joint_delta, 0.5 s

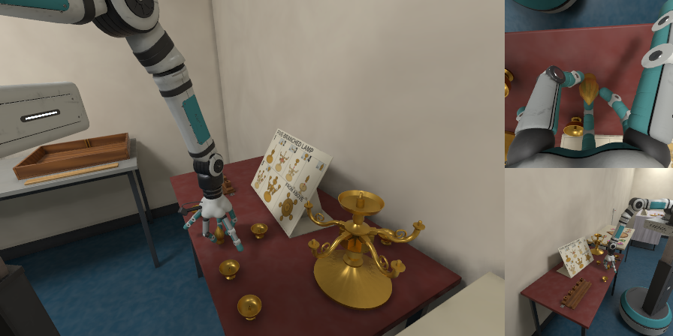R joints -66 81 82 0 17 0, 268 473 33, 0 0 -100, 41 91 0, 37, tips 0 -26 147, 113 -37 129, 16 22 147, -16 21 147, -113 -36 130. Torso joints 898. Base. Camera 501 -153 544, -15 91 -40, 99 14 -7

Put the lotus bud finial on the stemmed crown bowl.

R500500500500500500476t500506500i499500500m497496500r504496500l500500500 B500500500
